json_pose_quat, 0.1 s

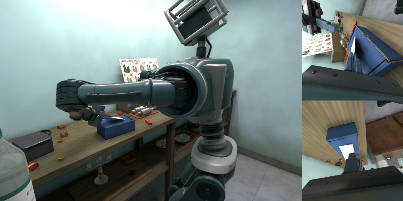R 427 -57 151, 21 56 -80, -93 36 1, 0. L 494 47 104, -10 -91 -40, 4 40 -92, 0. Base. Camera -123 723 449, 45 -85 -27, -88 -47 0
{"right": {"position": [0.427, -0.057, 0.151], "rotation": [0.259, -0.534, 0.784, 0.182], "gripper": 0.000}, "left": {"position": [0.494, 0.047, 0.104], "rotation": [0.032, -0.044, -0.835, 0.548], "gripper": 0.000}, "base": [0.000, 0.000, 0.000]}

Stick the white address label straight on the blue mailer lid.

{"right": {"position": [0.437, -0.048, 0.142], "rotation": [0.200, -0.543, 0.804, 0.139]}, "left": {"position": [0.493, 0.046, 0.088], "rotation": [0.032, -0.043, -0.829, 0.556]}}
